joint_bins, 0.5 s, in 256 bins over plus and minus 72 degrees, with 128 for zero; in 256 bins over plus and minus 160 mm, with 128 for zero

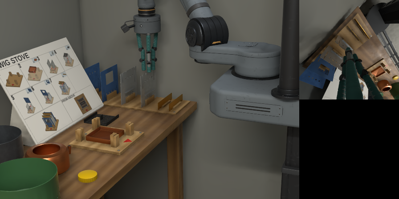R joints 0 38 35 91 -17 63 35, 533 -249 143, 0 0 -100, -100 0 0, 26. Torso joints 826. Base. Camera -261 1404 638, 41 -85 -32, -91 -42 -3

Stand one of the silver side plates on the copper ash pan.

127 130 132 130 130 120 130 51 128 128 128 128
